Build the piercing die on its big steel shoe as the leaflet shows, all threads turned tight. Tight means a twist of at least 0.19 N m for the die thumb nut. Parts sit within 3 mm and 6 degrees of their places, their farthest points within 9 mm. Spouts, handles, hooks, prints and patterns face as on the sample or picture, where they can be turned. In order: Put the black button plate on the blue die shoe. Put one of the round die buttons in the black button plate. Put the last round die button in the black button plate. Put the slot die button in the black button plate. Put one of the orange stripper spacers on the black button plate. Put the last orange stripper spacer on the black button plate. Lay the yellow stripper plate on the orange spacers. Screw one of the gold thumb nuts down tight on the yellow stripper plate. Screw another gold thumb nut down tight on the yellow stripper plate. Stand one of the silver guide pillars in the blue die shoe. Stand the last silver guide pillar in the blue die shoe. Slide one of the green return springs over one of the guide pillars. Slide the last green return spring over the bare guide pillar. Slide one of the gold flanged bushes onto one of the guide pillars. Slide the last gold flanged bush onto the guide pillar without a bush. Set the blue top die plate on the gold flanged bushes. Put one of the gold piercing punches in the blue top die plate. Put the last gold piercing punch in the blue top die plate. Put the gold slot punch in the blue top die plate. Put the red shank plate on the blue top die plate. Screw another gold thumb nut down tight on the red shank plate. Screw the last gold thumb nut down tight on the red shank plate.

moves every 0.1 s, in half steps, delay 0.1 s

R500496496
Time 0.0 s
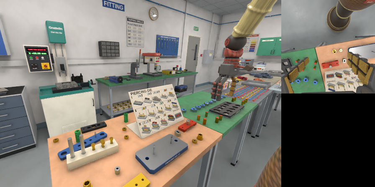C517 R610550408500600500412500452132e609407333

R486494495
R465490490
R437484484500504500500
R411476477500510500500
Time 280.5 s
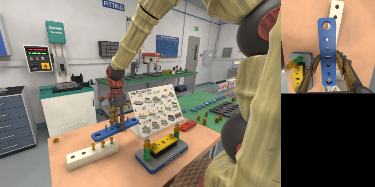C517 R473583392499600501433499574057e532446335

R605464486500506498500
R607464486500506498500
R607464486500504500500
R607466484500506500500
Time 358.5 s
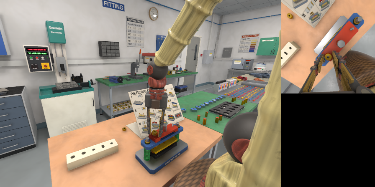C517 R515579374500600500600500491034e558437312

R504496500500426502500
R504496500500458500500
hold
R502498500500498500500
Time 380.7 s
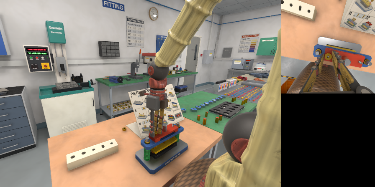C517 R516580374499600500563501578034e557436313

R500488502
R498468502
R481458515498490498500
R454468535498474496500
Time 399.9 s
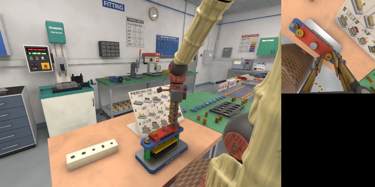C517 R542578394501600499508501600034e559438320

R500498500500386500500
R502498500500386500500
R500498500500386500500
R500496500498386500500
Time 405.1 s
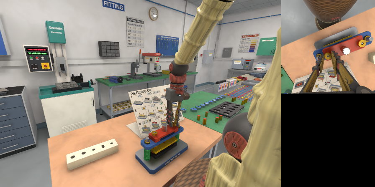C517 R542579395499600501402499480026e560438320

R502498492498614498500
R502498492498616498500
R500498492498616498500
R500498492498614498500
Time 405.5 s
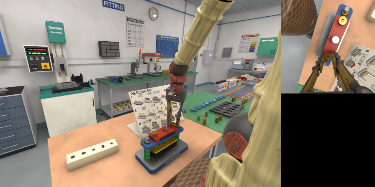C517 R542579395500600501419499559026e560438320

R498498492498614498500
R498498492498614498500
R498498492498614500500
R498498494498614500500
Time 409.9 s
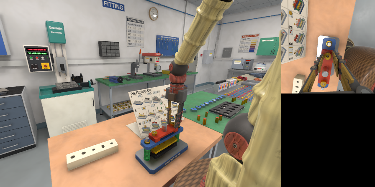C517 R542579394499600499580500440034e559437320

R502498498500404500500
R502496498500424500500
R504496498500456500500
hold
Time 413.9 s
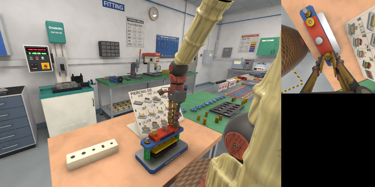C517 R543579394501600500488500599026e559437320

R498498494498616500500
R498498496498616500500
R498496496498612500500
R498496498500596500500
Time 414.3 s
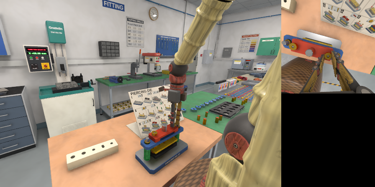C517 R542579394501600499566500575026e559438320

R498496498500574500510
R500496498500542500508
Re500514496
hold
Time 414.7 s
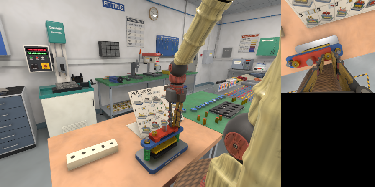C517 R542579393501600499592500539026e559438320

hold
hold
hold
hold
R502498500500472502500
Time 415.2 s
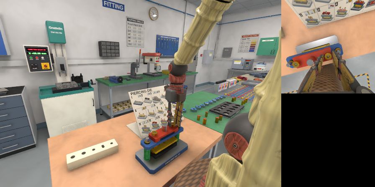C517 R542579393501600499592500540034e559438320

R502498500500442502500
R502498500500414500500
R502498498500396500500
R502498500500388500500
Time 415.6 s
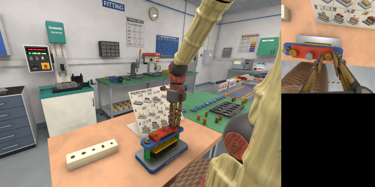C517 R542579394501600499564500577034e559438320

R502496500500386500500
R502496500500386500500
R502496500498386500500
R502498500498386500500
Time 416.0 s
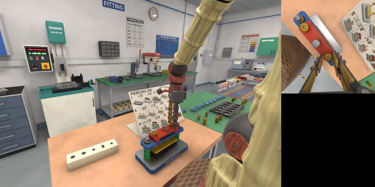C517 R542579394501600500487500599034e559438320

R500498500500386502500
R500498500500386502500
R500496500500386500500
R500496500500386500500
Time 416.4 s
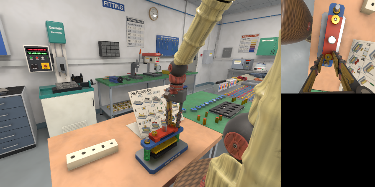C517 R542579394501600500418500558034e559438320

R500498500500386500500
R502498498500386500500
R500498498498384500500
R500496498498384500500
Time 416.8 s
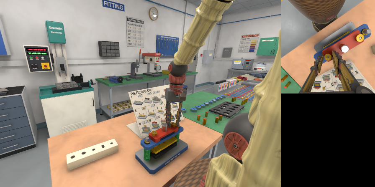C517 R542579394500600501402501478034e559438320

R500498498500386502500
R502498498500386502500
R502498496500386500500
R502496496500386500500
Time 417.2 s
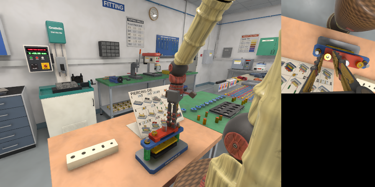C517 R541579394499600500450500413034e559438320

R502498496500386500500
R502498498500386500500
R502498498500386500500
R502496498500386502500
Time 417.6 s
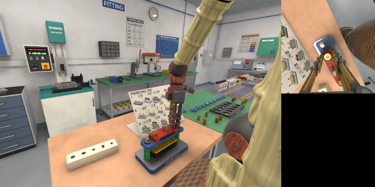C517 R541579394500600500530500405034e559438320

R502496498498386502500
R504498498500386500500
R504498498500388500500
R504498496500404500500
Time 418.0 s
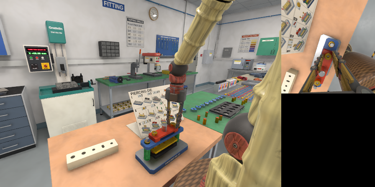C517 R542579394500600499591500458034e559438320

R502496498500424500500
R502498498500456500500
hold
hold
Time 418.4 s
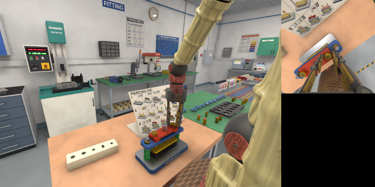C517 R542579393500600499600500503034e559438320

R502496498500502500466
hold
hold
hold
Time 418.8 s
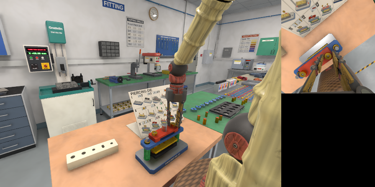C517 R542579393500600499600500502031e559438320

hold
R502498500
hold
hold
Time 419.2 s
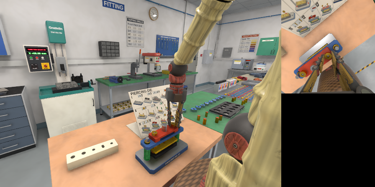C517 R542579393501600499600500502026e559438320

hold
hold
R502498500500526502500
R500498500500558502500
R500498500500586500500
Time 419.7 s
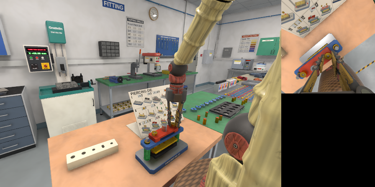C517 R542579393500600499600500495026e559438320

R500498500502604500500
R502498500502612500500
R502498500502614500500
R502498500500614500500
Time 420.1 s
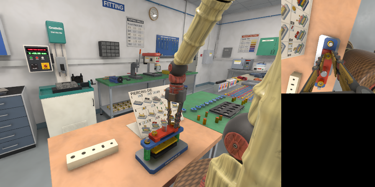C517 R541579394500600499573500432026e559438320

R504498498500614500500
R504498498502614500500
R504498498500614498500
R504498498500614498500
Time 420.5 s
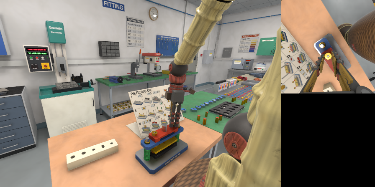C517 R541579394499600500499500400026e559438320

R504498496500614498500
R504498496500614498500
R504498494500614498500
R504498494500614498500
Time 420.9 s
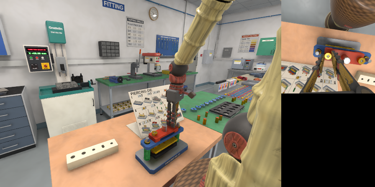C517 R541579395499600500426499433026e559438320

R504498494500616498500
R502498492500616498500
R502498492500614498500
R502498492498614498500
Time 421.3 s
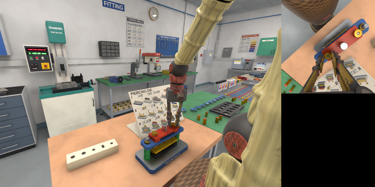C517 R542579395499600501401499511026e559438320

R500498492498614498500
R500498492498614498500
R498498492498614498500
R498498492498614498500
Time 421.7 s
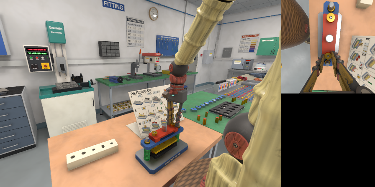C517 R543579395500600501441499580026e559438320

R498498494498614500500
R498498494498614500500
R498498494498614500500
R498498496498614500500
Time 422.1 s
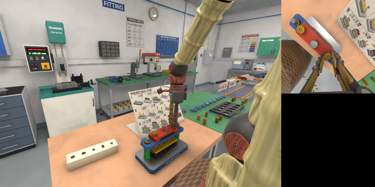C517 R543579394501600500519500598026e559438320

R498498496500612500500
R498498498500596502500
R498498498500574502510
R500498498500542500508
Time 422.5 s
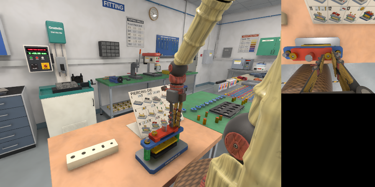C517 R542579393501600499583500556026e559438320

hold
R500498500500502502500
hold
hold
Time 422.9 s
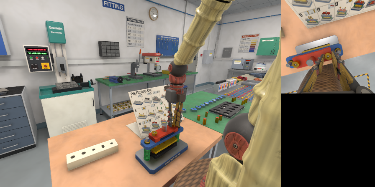C517 R542579394500600499592500540031e559438321

hold
hold
R502498498500472500500
R502498498500442500500
R502498500500414500500
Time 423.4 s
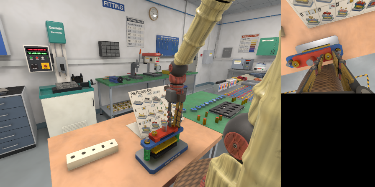C517 R542579394500600499589500546034e559438321

R502496500500396500500
R502496500500388500500
R502498500500386500500
R502498500498386500500
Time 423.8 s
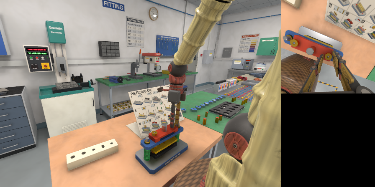C517 R542579394501600499538500593034e559438321

R502498500498384500500
R502496500500384502500
R502496500500386502500
R502496498500386500500
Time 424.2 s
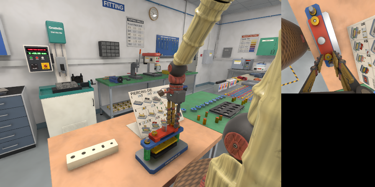C517 R542579394501600500457501590034e559438321

R500498498500386500500
R500498500500386500500
R500498500500386500500
R500498498498386500500
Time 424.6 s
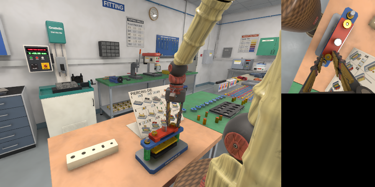C517 R542579394501600501404500529034e559438320

R500498498498386500500
R502498498500386502500
R502496498500386502500
R502496496500386500500
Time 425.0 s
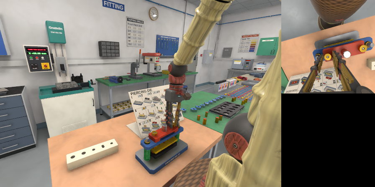C517 R541579394500600500414500449034e559438321

R500498498500384500500
R500498498500384500500
R502498498500386500500
R502496496500386500500
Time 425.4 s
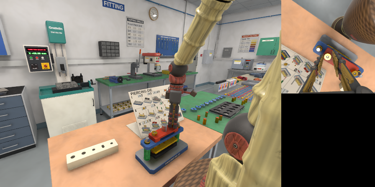C517 R541579394500600500480500402034e559438321

R502496496500386502500
R502496498500386502500
R504498498500386500500
R504498498500386500500
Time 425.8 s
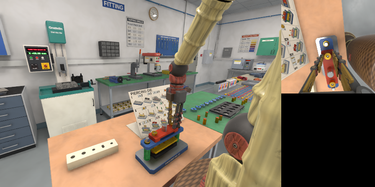C517 R541579394499600499559500419034e559438320

R502498498500388500500
R502498498500404500500
R502498498500426500500
R502496498500458500500
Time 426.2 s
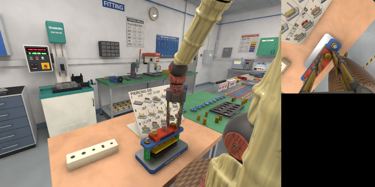C517 R542579393500600499599500484034e559438321

R502496500500484500500
hold
R502498498500500502466
hold
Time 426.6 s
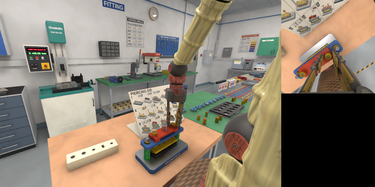C517 R542579394500600499600500503034e559438321

R502498498500502500500
hold
hold
hold
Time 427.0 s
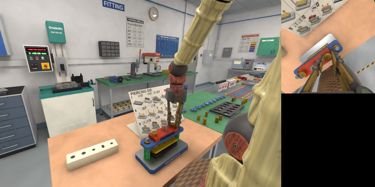C517 R542579393500600499600500502027e559438321

hold
hold
hold
hold
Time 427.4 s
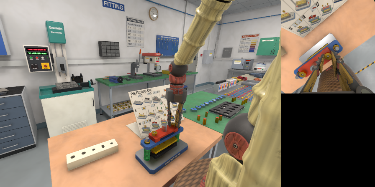C517 R542579393500600499600500502026e559438321

R502498498500526500500
R500498498500556500500
R500498498500586500500
R500498500500604500500
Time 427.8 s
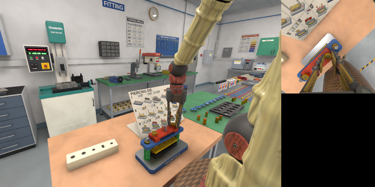C517 R542579393500600499599500483026e559438321

R502498500500612500500
R502498500500612500500
R502498498500612498500
R502498498500614498500
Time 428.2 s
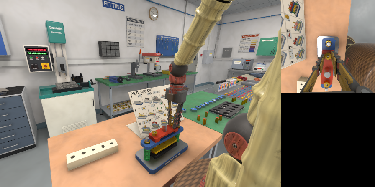C517 R541579394499600499558500419026e559438321

R504498498500614498500
R504498498500614498500
R504498498500612498500
R504498496500614500500
